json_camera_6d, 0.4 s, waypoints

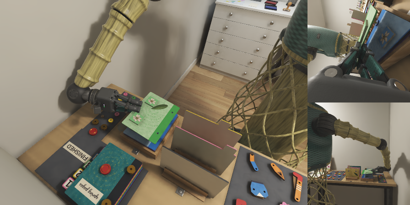R -65 18 627, 97 23 -4, -13 64 76, 2. Base. Camera 1375, 3 -69 -72
{"arm": {"position": [-0.065, 0.018, 0.627], "rotation": [-0.202, 0.733, -0.649, -0.125, 0.638, 0.760], "gripper": 0.002}, "base": [0.000, 0.000, 0.000]}

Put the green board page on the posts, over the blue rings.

{"arm": {"position": [-0.064, 0.026, 0.636], "rotation": [-0.203, 0.733, -0.650, -0.126, 0.638, 0.759], "gripper": 0.000}, "base": [0.000, 0.000, 0.000]}
